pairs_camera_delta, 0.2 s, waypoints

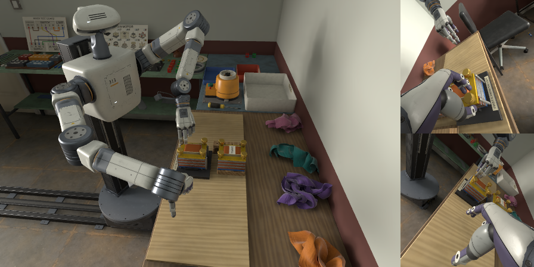R -78 215 813, 2 79 61, 11 -61 78, 96, tips 15 -10 123, 24 103 125, 6 105 125, -10 40 66, -21 39 60. L -77 22 1080, 3 80 59, -15 -58 80, 34, tips 15 -22 125, 24 -71 125, 6 -72 125, -10 -40 66, -22 -39 59. Base. Camera 807, -2 -79 -61

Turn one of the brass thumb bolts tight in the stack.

R: position x=+0 y=-1 z=+0 thumb thumb_x=+0 thumb_y=+0 thumb_z=+0 index index_x=+0 index_y=+2 index_z=+0 middle middle_x=+0 middle_y=+0 middle_z=+0 ring ring_x=+0 ring_y=+0 ring_z=+0 little little_x=+0 little_y=+0 little_z=+0 | L: position x=+1 y=+0 z=+0 rotation rx=-0.6 ry=-18.8 rz=-13.8 grip=+1 thumb thumb_x=+0 thumb_y=+0 thumb_z=+0 index index_x=+0 index_y=+0 index_z=+0 middle middle_x=+0 middle_y=+0 middle_z=+0 ring ring_x=+0 ring_y=+0 ring_z=+0 little little_x=+0 little_y=+0 little_z=+0 | base forward=+0 left=+0 turn_left=+0.0
